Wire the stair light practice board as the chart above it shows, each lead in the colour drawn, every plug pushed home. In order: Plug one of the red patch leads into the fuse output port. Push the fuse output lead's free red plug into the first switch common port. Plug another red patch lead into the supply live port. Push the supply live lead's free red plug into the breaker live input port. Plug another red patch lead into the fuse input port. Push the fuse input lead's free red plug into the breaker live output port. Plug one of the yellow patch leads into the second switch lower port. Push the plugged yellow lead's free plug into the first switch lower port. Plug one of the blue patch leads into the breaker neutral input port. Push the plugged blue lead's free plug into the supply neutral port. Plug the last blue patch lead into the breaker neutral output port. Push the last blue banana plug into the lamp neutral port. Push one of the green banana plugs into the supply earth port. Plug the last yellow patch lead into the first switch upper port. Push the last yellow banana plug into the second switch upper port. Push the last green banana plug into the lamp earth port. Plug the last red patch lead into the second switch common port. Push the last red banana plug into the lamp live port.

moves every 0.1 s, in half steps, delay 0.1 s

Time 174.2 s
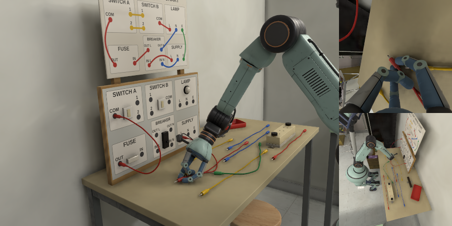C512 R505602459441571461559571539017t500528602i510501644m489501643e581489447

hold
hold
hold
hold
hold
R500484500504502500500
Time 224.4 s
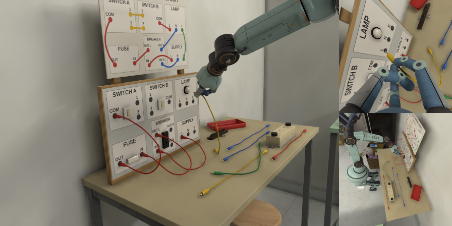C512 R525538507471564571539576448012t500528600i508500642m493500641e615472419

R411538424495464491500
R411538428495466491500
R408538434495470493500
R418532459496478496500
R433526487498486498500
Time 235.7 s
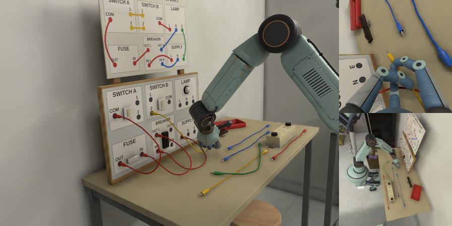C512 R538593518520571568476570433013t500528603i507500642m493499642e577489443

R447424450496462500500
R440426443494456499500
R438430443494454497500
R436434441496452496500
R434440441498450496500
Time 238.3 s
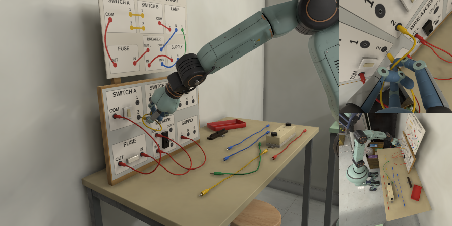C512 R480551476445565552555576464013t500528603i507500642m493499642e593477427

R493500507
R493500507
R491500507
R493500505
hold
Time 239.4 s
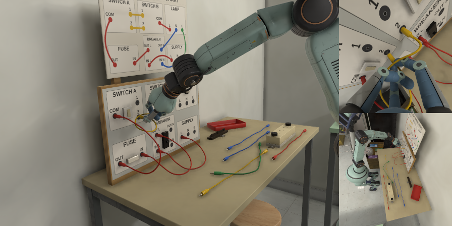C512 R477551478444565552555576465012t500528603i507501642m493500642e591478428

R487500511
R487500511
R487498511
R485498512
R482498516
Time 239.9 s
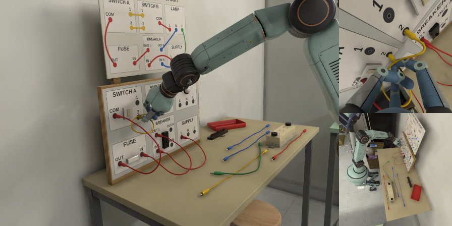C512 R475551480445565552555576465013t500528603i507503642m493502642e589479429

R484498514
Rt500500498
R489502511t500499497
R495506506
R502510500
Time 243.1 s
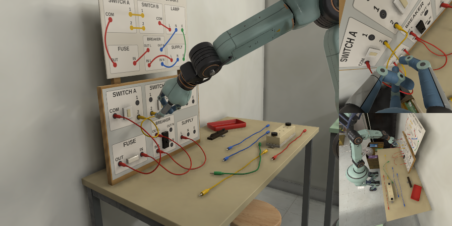C512 R490543467444564553555576465026t500529602i515509646m485509647e605474425

R544454462
R531462471
R516476484
R504492496
hold
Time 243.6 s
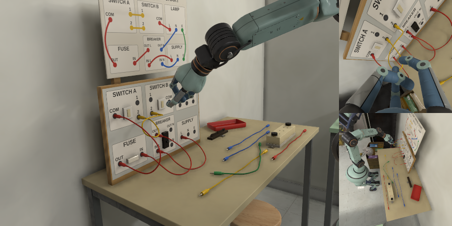C512 R499533459444564553555576465026t500529602i515509646m485509647e618472424

hold
hold
R511510513500502498500
R525520529504502496500
R541528547510494497500
R554536560514486497500
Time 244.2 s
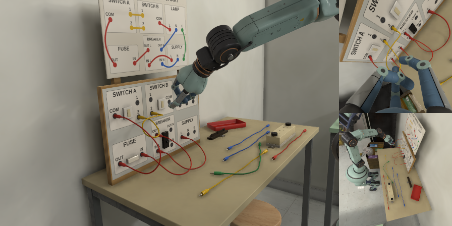C512 R501535462446565554556576465026t500528602i515509646m485509647e619472423

R563544569519482496500
R568548577521476492500
R572550580519472488500
R572550580517472488500
R568548579513472487500
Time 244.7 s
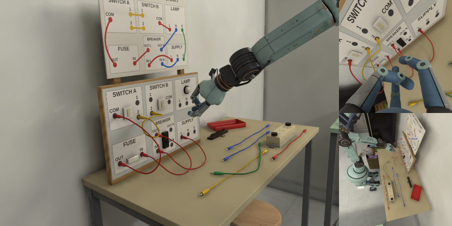C512 R518547481439559552564576490026t500528602i515509646m485509647e626471414

R565546573508470485500
R567546575500466484500
R568546579494464483500
R568548581489460487500
R568550581483454488500
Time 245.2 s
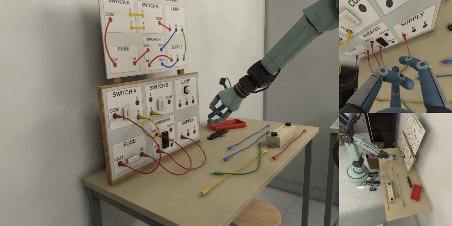C512 R536560502433566534573567515026t500529602i515509646m485509647e611472415

R566548579481450490500
R563548575479450494500
R561548573478448496500
R561548575480446496500
R559550572482448496500
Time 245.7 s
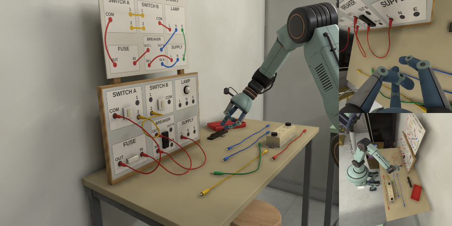C512 R555574522433573489566566536026t500529602i515509646m485509647e603484455

R557554572484450494500
R550556563488456495500
R539556548490464495500
R521548528492476497500
R507538513494486499500
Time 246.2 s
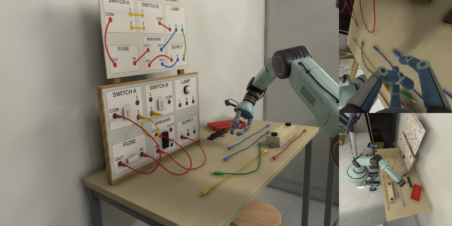C512 R570588539450572452550569552026t500528602i515509646m485509647e606513488

R500522504
hold
R500502500500500500500
R500500500
hold
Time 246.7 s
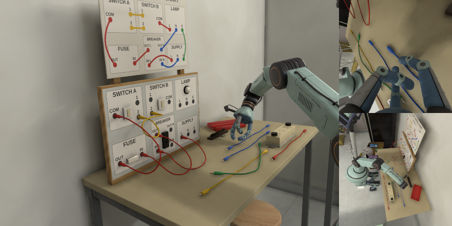C512 R571594541453571447546571553026t500528602i515509646m485509647e606521492

hold
hold
R488506485
R473512471500502500500
R467514464
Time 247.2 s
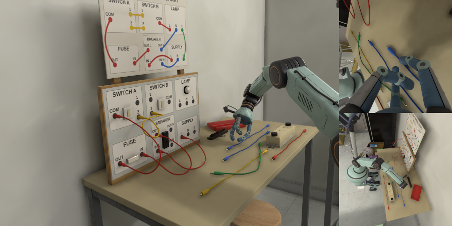C512 R569595539453571447546571553026t500529602i515509646m485509647e605520491

R471514467500502500500
R482520480
R493524491
R498526498
R500520500
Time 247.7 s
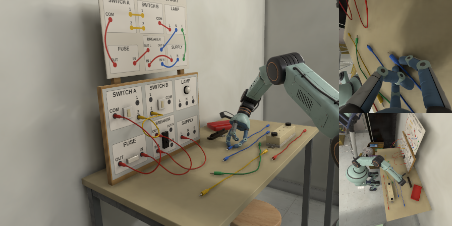C512 R564600533452571447547571553025t500528602i515508646m485508646e601516488

R498516500i500502501m499503501
Ri500507503m498508503
Ri500512503m498514504
Ri501515504m497516504
Ri488505500m511506501
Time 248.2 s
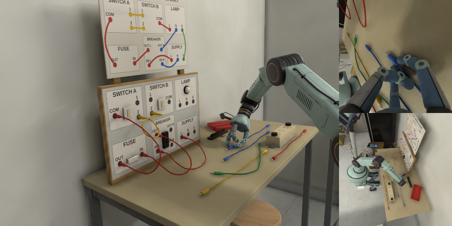C512 R564601533452571448547571553023t500528602i514505645m486504645e602517489

R498512498t500500498i484496491m517497491
hold
Rt500500499i492499495m509500495
Rt500500501i494503498m508503497
Ri495504499
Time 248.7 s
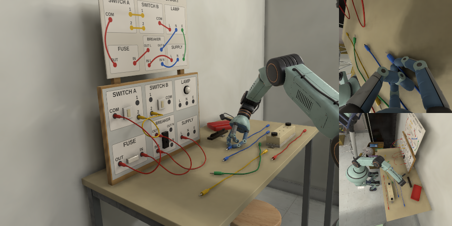C512 R564602533452571447547571553014t500529600i508501642m492501642e601517489

Rt500500502m508503497
hold
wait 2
Rt500499497i486496492m514496492
hold
Rt500499499
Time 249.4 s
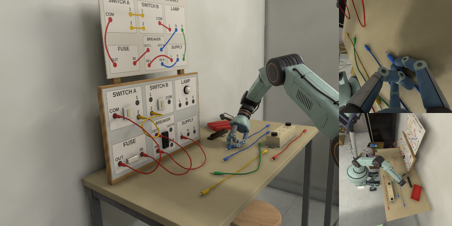C512 R564602533452571448547571553013t500528601i508501642m492501642e601517489

Ri487498493m514499492
Rt500500501
Rt500501501m513500493
hold
hold
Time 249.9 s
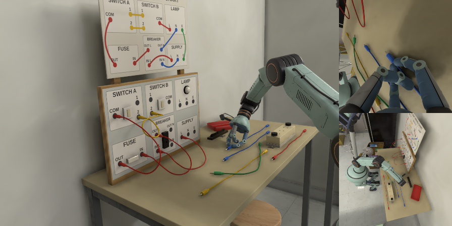C512 R564602533452571447547571553013t500528601i507500642m493499641e601517489

hold
hold
hold
hold
hold
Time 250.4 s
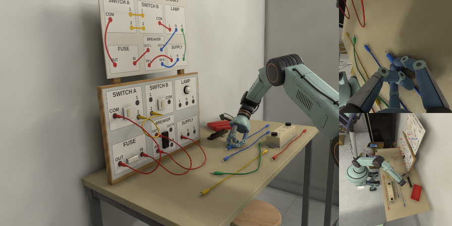C512 R564602533452571447547571553013t500529602i507500642m493499641e601517489

hold
R500498500
R500482500502504500500
R498462498504512500500
R487446491504526504500
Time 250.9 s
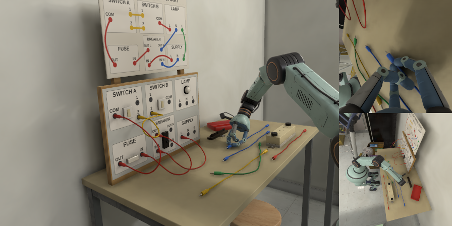C512 R564600533451571449548570552013t500529602i508500642m493499641e602516488

R476442481501538506500
R460446474497548508500
R449454467495554510500
R443464464491556509500
R443470464487554507500
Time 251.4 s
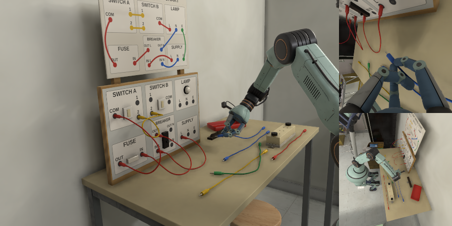C512 R553586527430567474561574528013t500529602i508500642m493499641e602498473

R443476464485552507500
R439478464485554509500
R437484463483554508500
R436490461479552506500
R432496459477550506500
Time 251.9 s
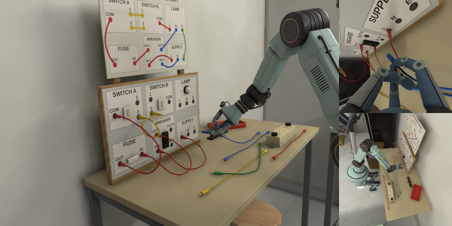C512 R536580517420560503559579484013t500529602i508500642m493499641e599485454

R426504456473548505500
R418514455469546505500
R414524459469544505500
R430536475472538501500
R452544495478528500500
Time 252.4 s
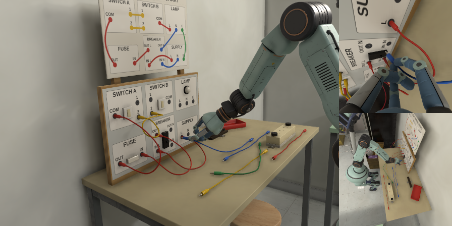C512 R515584506424561522540570441013t500529602i508500642m493499641e595481443

R471536505488516499500
R485522509494506499500
R493510505
hold
hold
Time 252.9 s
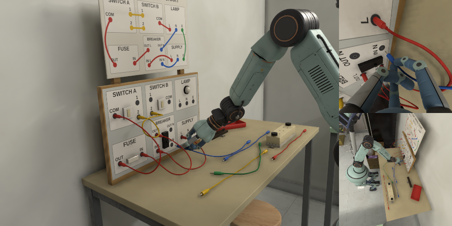C512 R509591507427564524533564431013t500529602i508500642m493499641e589485447

hold
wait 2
R498500504502496500500
R493502509502492502500
R491502511
R491500509
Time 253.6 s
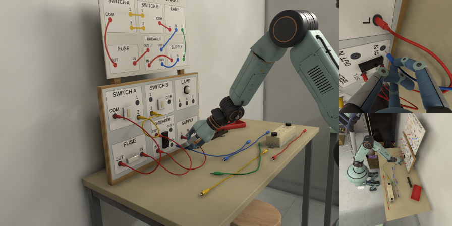C512 R508591508426563522535565432013t500529602i508500642m493499641e588486448

R491498505
R491500505
R491500507
R493500507
R495500506
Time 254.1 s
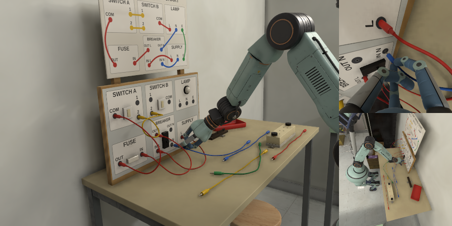C512 R506591510426563522535565433013t500529602i508500642m493499641e587487449

hold
hold
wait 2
R495500506
R491500509
R489502509
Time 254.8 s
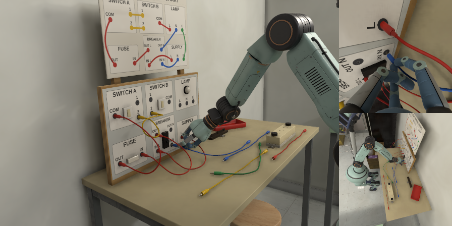C512 R505591511425563522535565433013t500529602i507501642m493500641e587487450

R487500509
R487498513
R486498515
R486498517t500499498
R484498518
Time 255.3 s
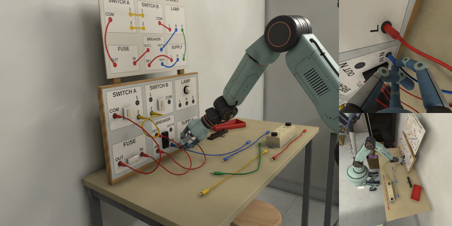C512 R503591513426563521536565433015t500529602i507505643m492504642e586488451

R484498514t500499499
hold
R496504500t500500501
R501508494t500501502
R501506494
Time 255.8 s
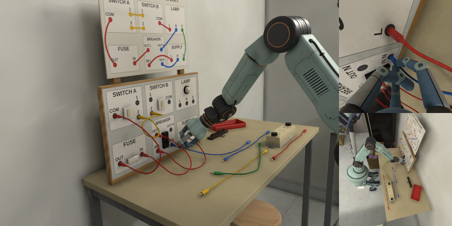C512 R503590514426563521536565433015t500528600i508505643m492504642e586489451

hold
hold
hold
Rt500499497i507504499m493504499
Rt500499498
hold
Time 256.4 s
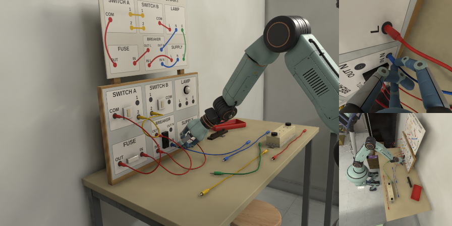C512 R503591513426563522535565433015t500528600i510502641m491502641e586488451

Rt500500501i509506502m491506502
Ri504504504m496504504
Rt500500501i500502503m500502503
Rt500500502i497500502m503500502
Ri497500502m502500502
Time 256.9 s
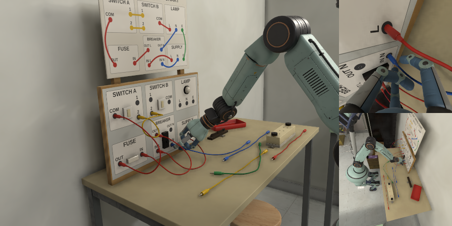C512 R503591513426563522535565433027t500528601i517508645m484508644e585488451

Rt500500499
Rt500500497m500501502
hold
Rt500500499
R502498500
R510484497502502500500t500500501
R521466494504508498500t500500501
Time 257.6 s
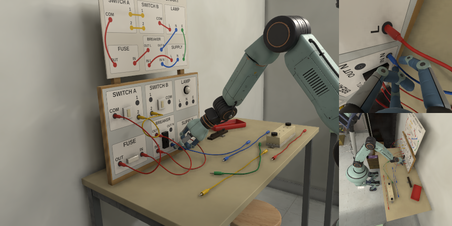C512 R503590513426563522535565433026t500528600i515508646m485508646e586488451

R540454486503518494500t500500502
R558452484501530490500t500500502
R574468504499542486500
R579488528498550482500
R578500544496556479500
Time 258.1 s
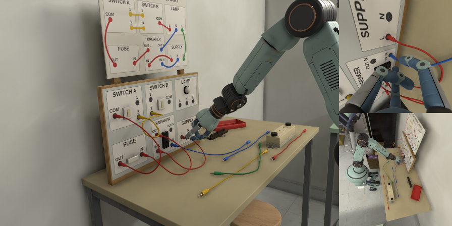C512 R518581513439568541522564426026t500528602i515508646m485508646e595479438

R571504548498556482500
R565504547498554484500
R560506544498552484500
R546504537499542486500
R533504528499530490500
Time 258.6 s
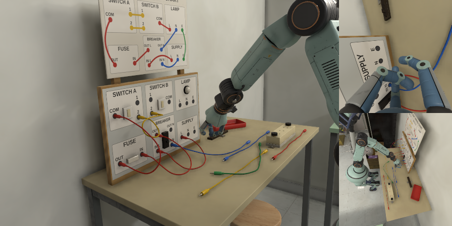C512 R537582526476576560493561421026t500528602i515508646m485508646e596479436

R516502516501516494500
hold
R500500500500502500500
hold
hold
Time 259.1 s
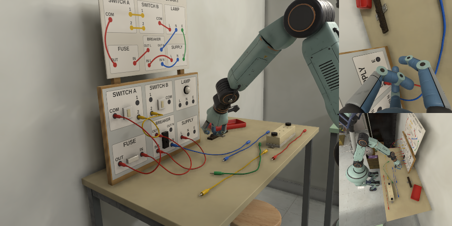C512 R541582529485577562487561422026t500528602i515508646m485508646e594480438

hold
R513500511500504498500
R526502523500512498500
R539506530501522494500
R546506537501532492500
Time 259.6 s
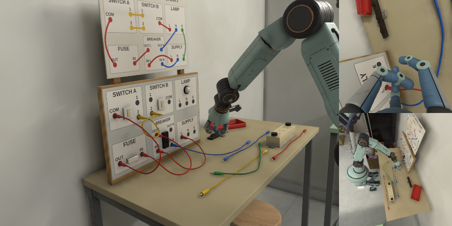C512 R545582532490577563483561423026t500528602i515508646m485508646e594480439

R548506539501542490500
R550506539501546488500
R548506539501546488500
R546508541503548488500
R546512539503548488500
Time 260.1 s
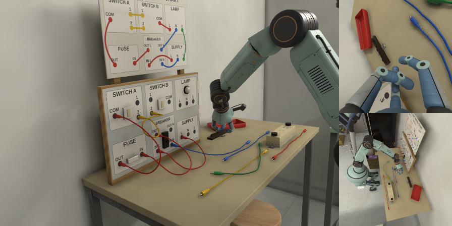C512 R559584543523576561460565435026t500528602i515508646m485508646e589485447

R544516537503546488500
R537526532501542488500
R527536527499534488500
R516538516499520492500
R506532505498508496500
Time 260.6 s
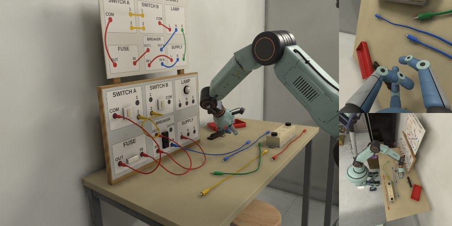C512 R570591551552571547446570453026t500528602i515508646m485508646e580497461

R500516500
R500506500500500498500
R500500500
hold
hold
hold
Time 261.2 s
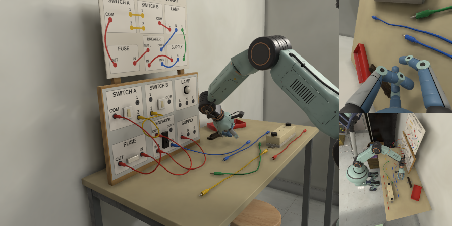C512 R570594552554570546447571454026t500528602i515508646m485508646e578501464

R500486500502500502500
R501470494504500502500
R507464475506496503500
R513468455506492503500
R519478436502488502500
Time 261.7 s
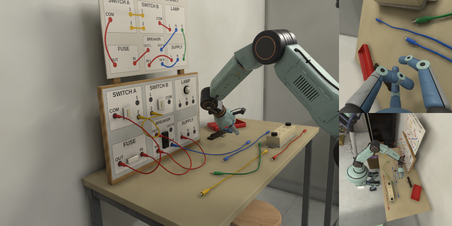C512 R571588548551570550446571455026t500528602i515508646m485508646e580497460

R522494426500486500500
R516518439496488498500
R510536463494492497500
R504538484494496497500
R502530496496498498500
